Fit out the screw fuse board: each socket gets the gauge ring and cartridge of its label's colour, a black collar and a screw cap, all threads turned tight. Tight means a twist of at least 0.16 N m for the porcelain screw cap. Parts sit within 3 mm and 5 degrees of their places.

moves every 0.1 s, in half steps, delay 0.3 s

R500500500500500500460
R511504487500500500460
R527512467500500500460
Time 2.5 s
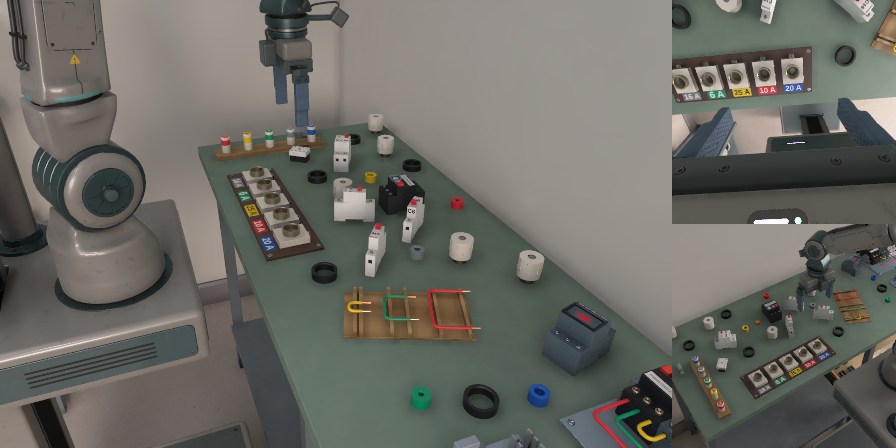C531 R479580478500600499535499406110e422483422

R546522444500500500465
R561526428
R569530420
R571532417
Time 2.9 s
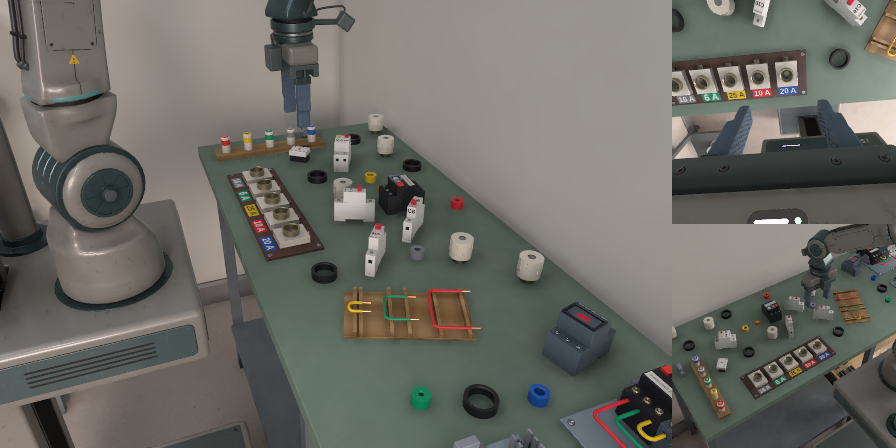C531 R482581474500600499535499406054e422483422

R570532416
R570530416
R571530417
R571530417
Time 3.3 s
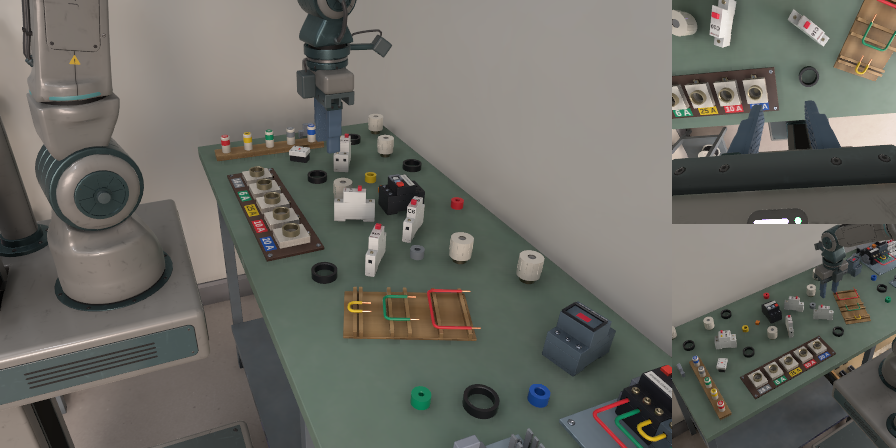C531 R496588458500600500535500406042e427484423

R571530417
R570532416500500498500
R569532418
R569530418
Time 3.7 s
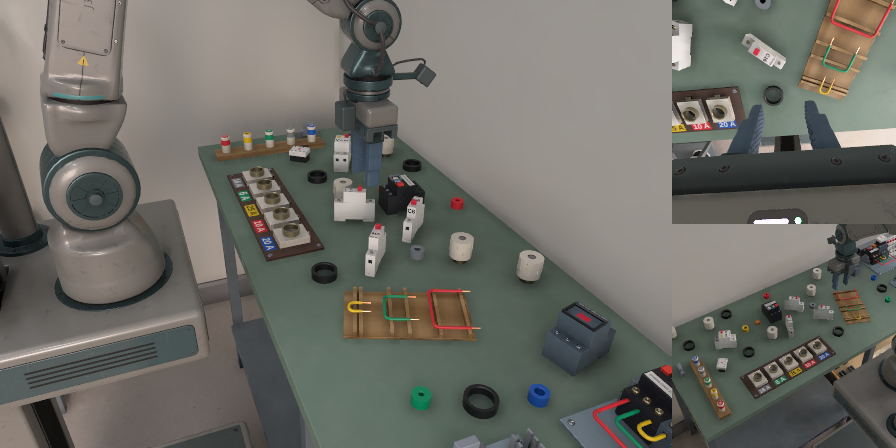C531 R511594440499600500535500406042e437486425

R571530417
R571530417
R571532417
R569530418
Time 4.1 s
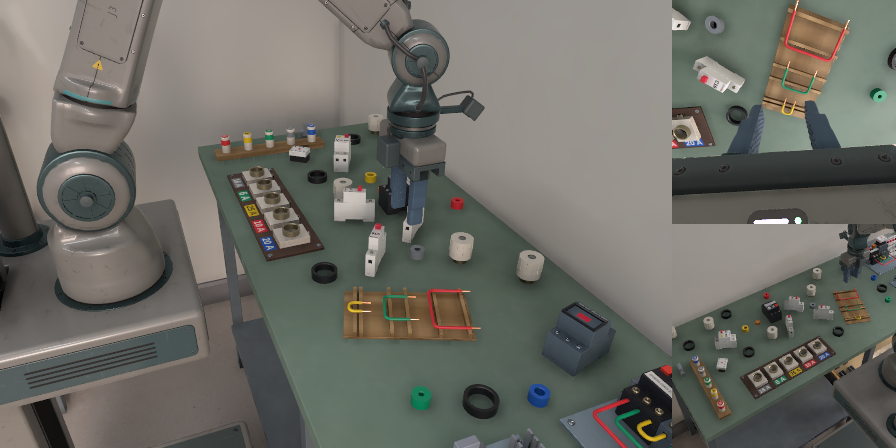C531 R525600423500600500535500406042e451490425

R569530418
R571530417
R571532417
R570532416
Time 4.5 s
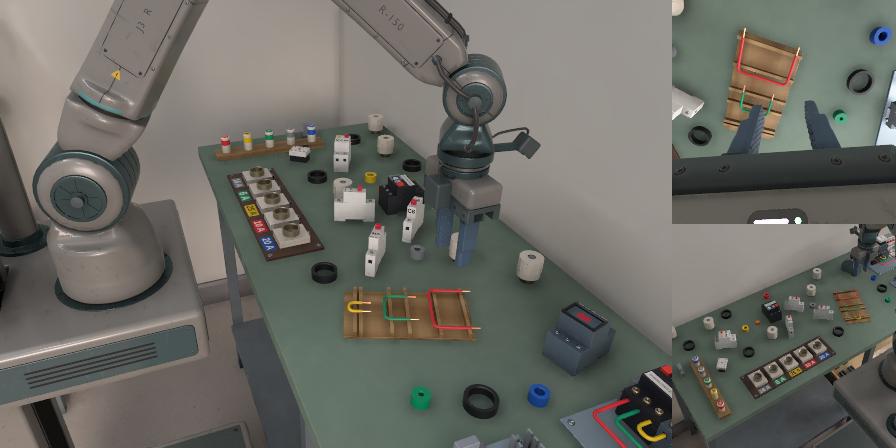C531 R539607406500600500535500406042e466498421

R569530418
R569530418
R560526430
R545520446
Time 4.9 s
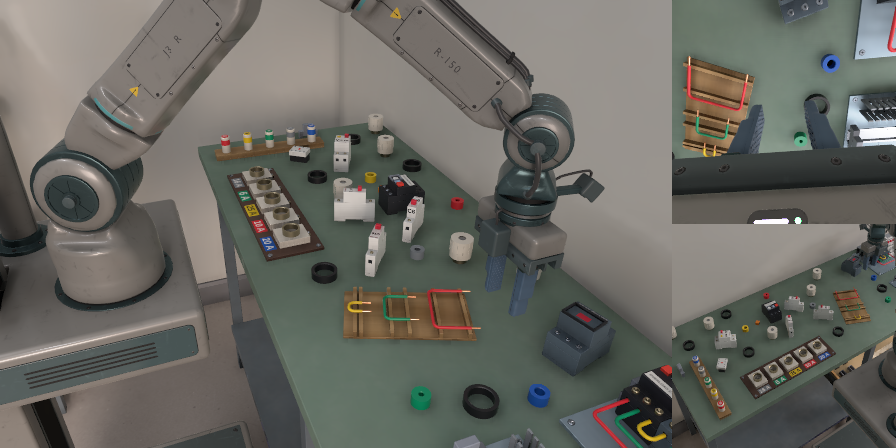C531 R554613389499600500535500406042e480508413

R526510469
R509504488
hold
hold
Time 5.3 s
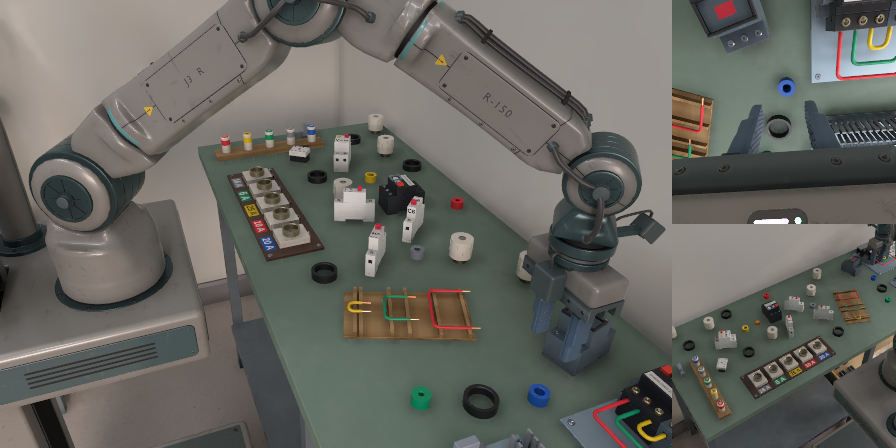C531 R565618376499600500535500406042e490520405

R500502500
R494518501
R488536501
R490556500
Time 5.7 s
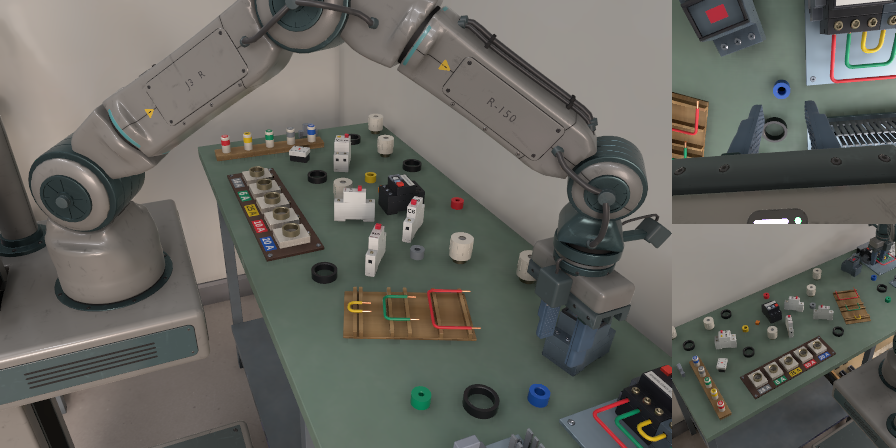C531 R565618375500600500535500406042e491522404

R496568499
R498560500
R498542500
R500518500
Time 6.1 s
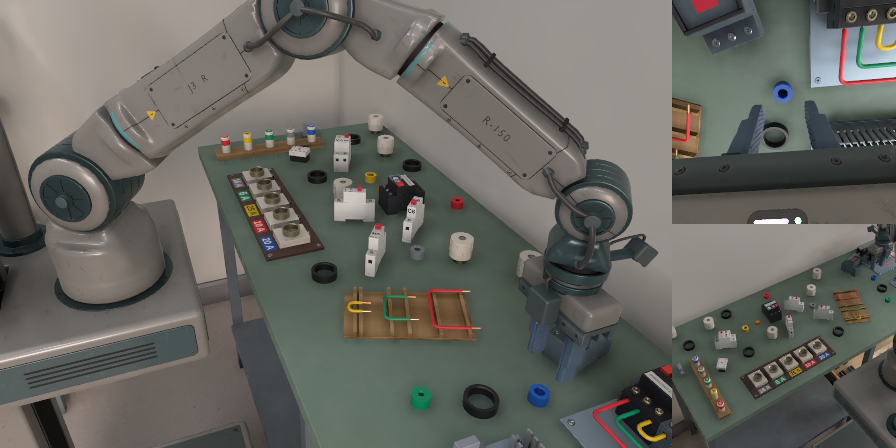C531 R564627375500600499535500406042e492523404

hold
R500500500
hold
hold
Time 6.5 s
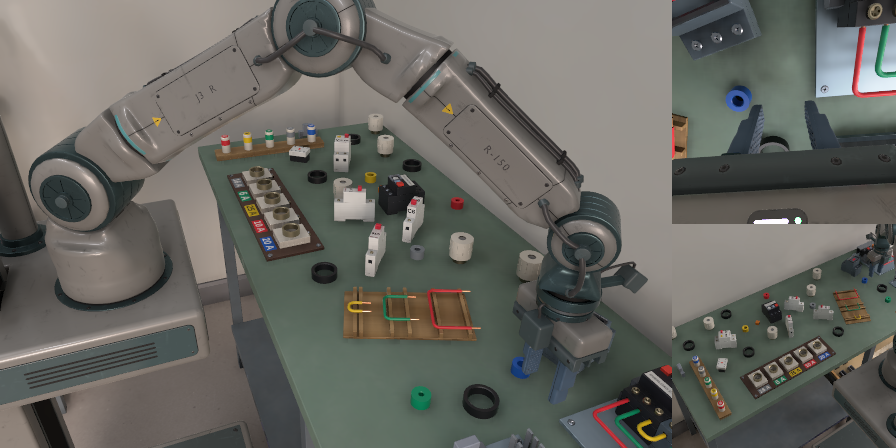C531 R564634375500600500535500406042e495527403

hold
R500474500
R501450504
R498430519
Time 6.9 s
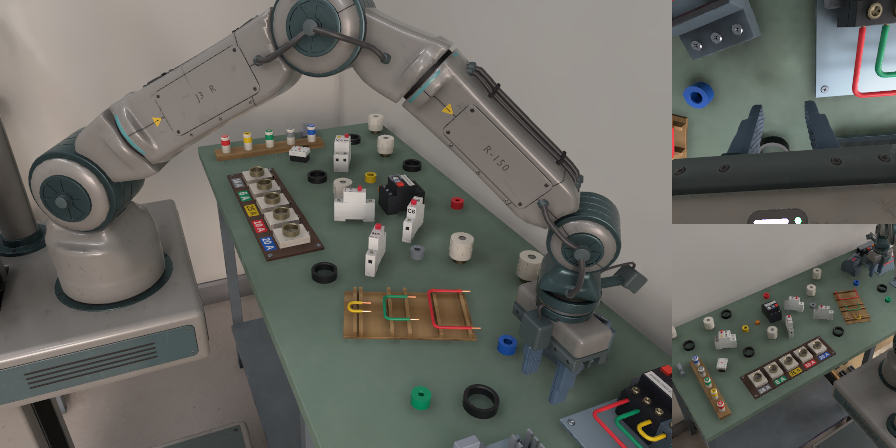C531 R563635375500600500535500406042e495527403

R493430539500498500500
R487454567e476462545
R485492584
R488540571
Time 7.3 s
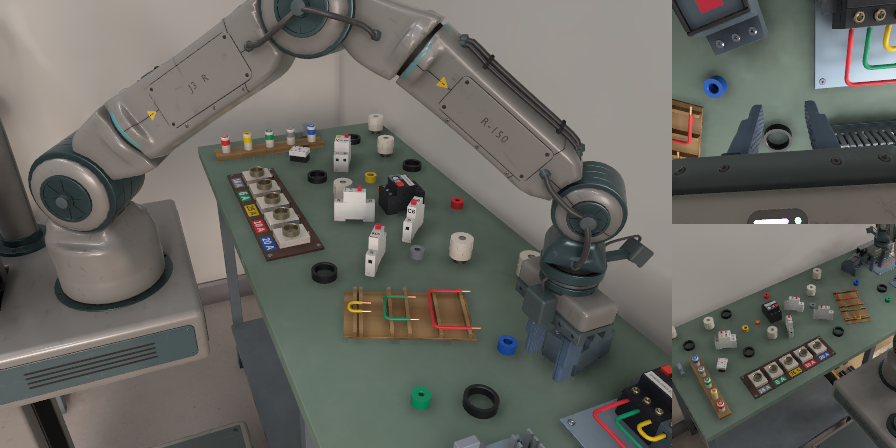C531 R563624377500600500535499406042e492523404

R494568543
R496570517
R499554506
R500526500
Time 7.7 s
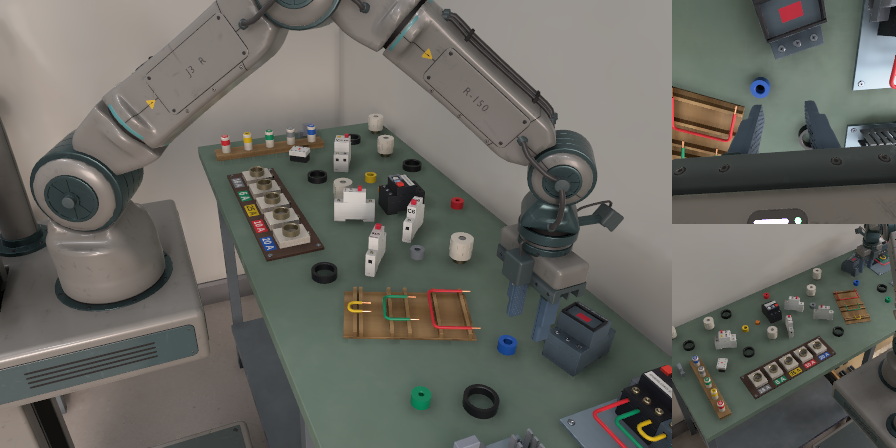C531 R561625392500600499536499407042e489518413

R500510498
hold
hold
R499498513
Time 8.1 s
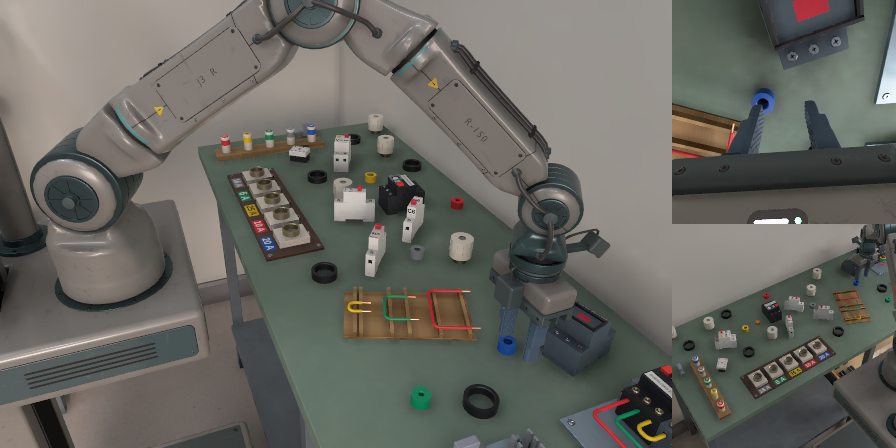C531 R561635393500600499536499407042e493523413

R496498526
R495498530
R495500524
R497502513
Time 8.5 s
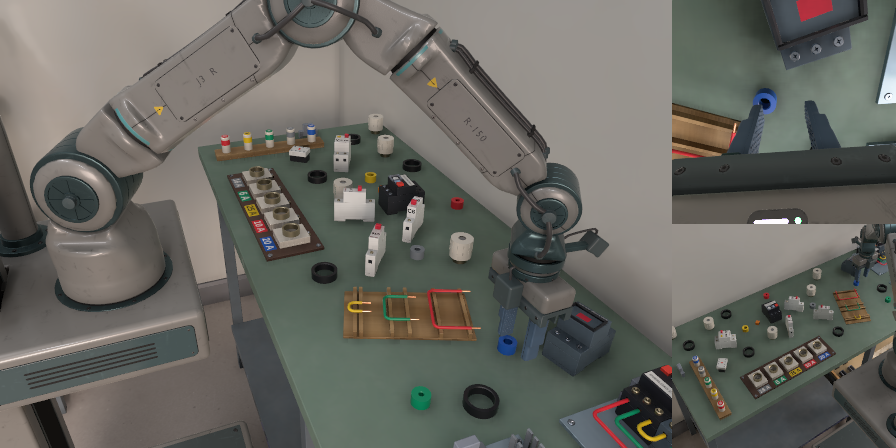C531 R560634394500600500536500407042e493522414

hold
hold
hold
R500512500
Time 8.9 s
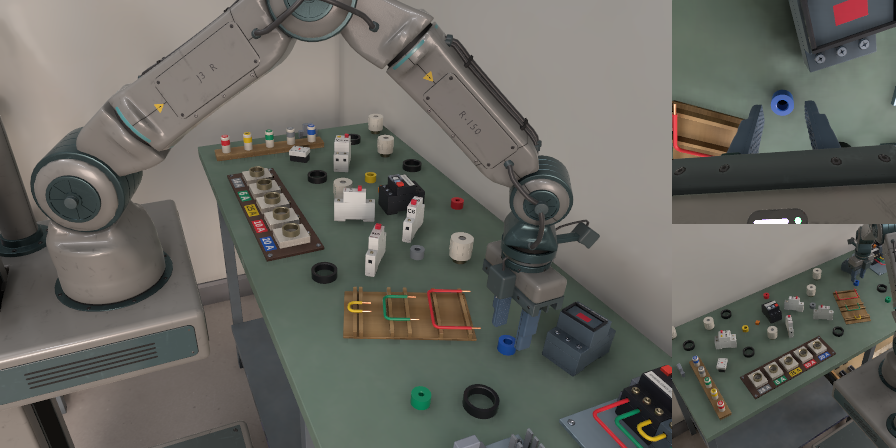C531 R560634399500600499536499407042e492521416

R500522502
R500526502
R500520500
hold
R500504500
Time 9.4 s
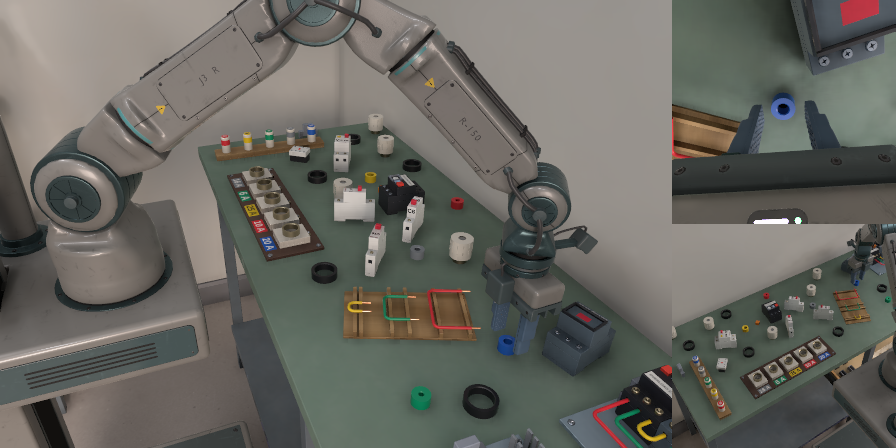C531 R560637399500600499536499407042e493523416

hold
R500500500500500500460
R500500500500500500460
R500500500500500500475
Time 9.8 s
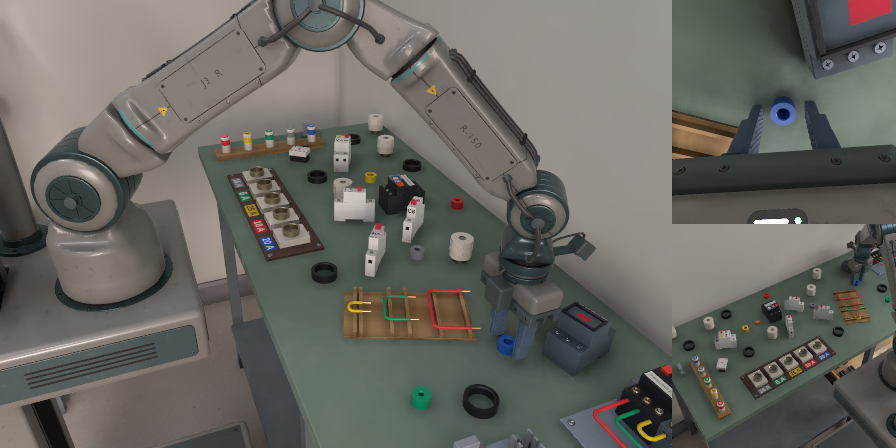C531 R560639399500600500536499407042e494524416

hold
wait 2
R500472500
R498440500
R493410504
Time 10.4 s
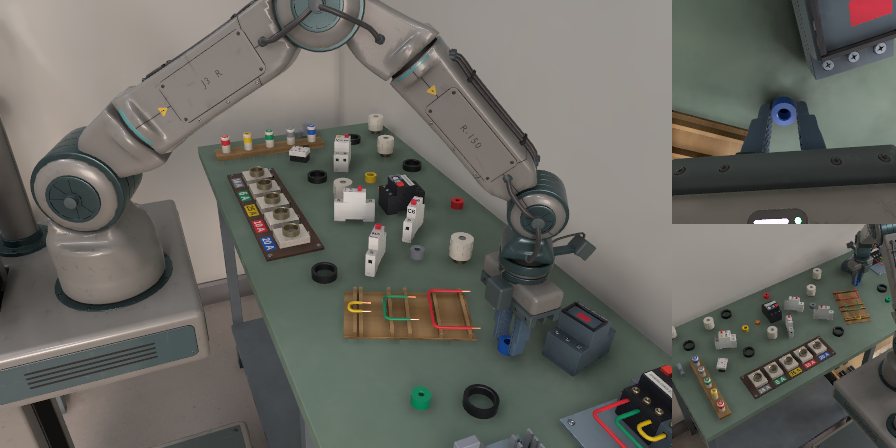C531 R560640399500600500536499407025e494524416

R484400512
R467410533
R442434551
R425464565
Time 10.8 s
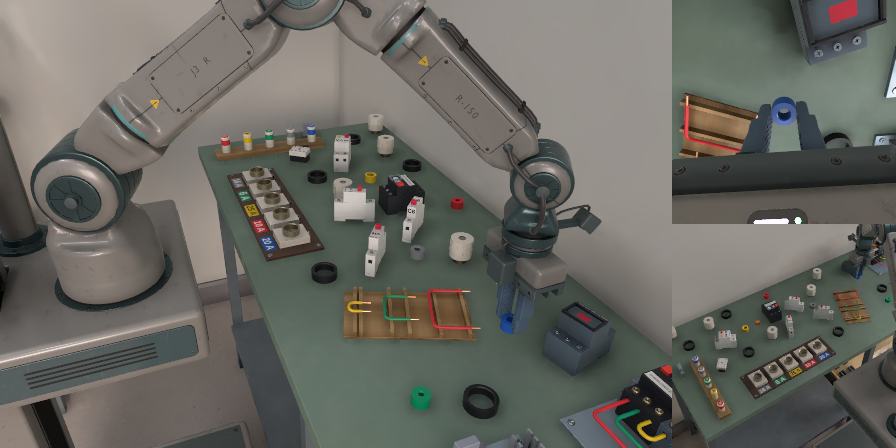C531 R559626399501600500536499407025e489518417

R417486573
R415498576
R415500576
R415500574
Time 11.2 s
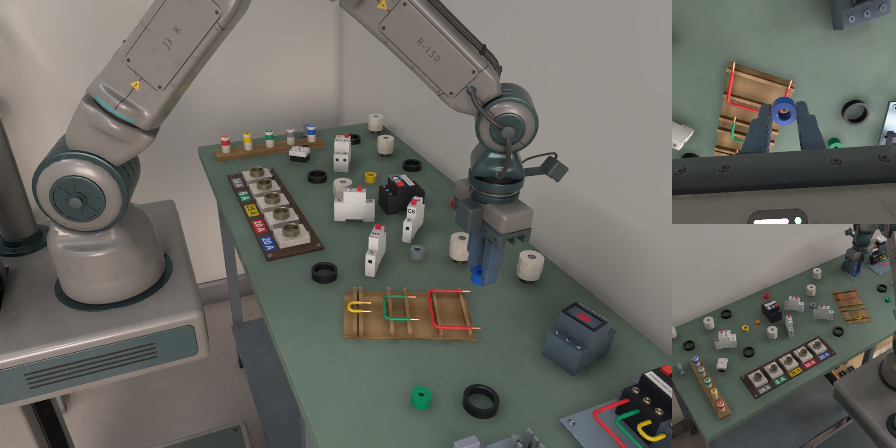C531 R547615410501600499536499407025e477506421

R415500574
R415500576
R415500576
R415500576
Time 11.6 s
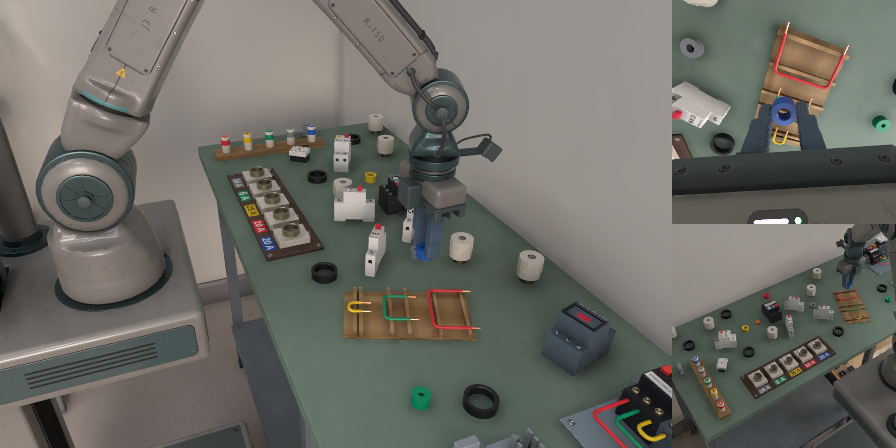C531 R529615426501600499536499407025e465498427

R415500574
R413500574
R415500574500500502500
R415500576
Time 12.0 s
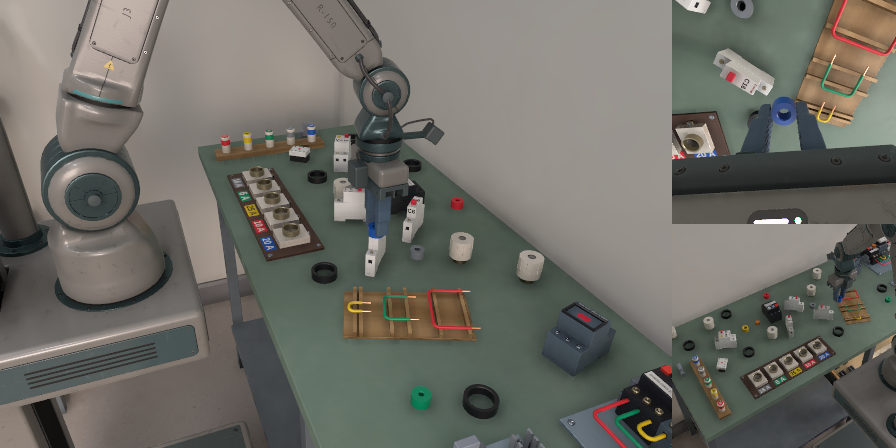C531 R512615441501600499536499407025e453492431

R415500576
R415502574
R418510571
R434538559
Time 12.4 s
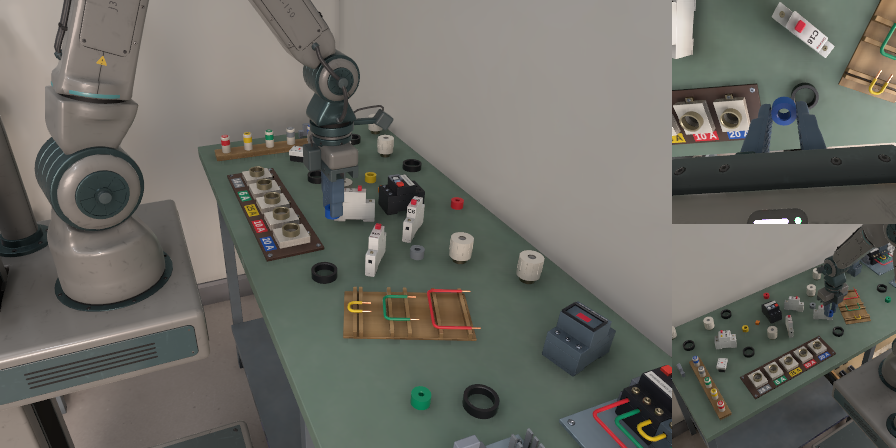C531 R494615457500600499536499407025e443489434

R452566542e522520559
R476572522e535526560
R493558506
R500532498
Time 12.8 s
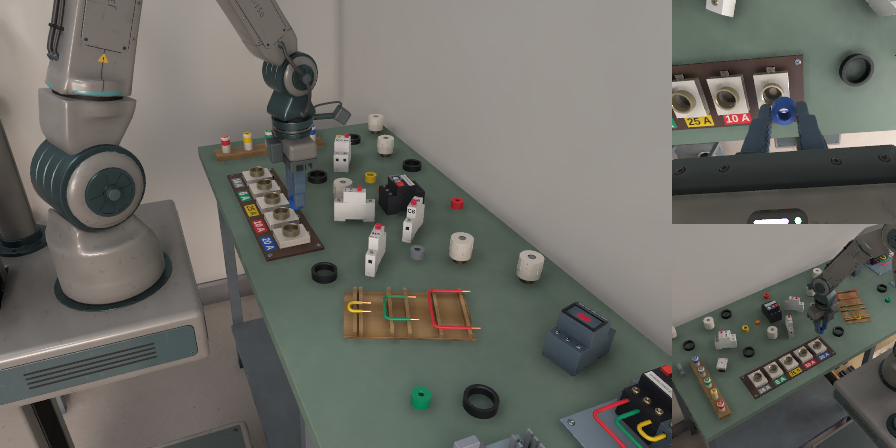C531 R479620470500600499536499407025e438488438

hold
hold
hold
hold
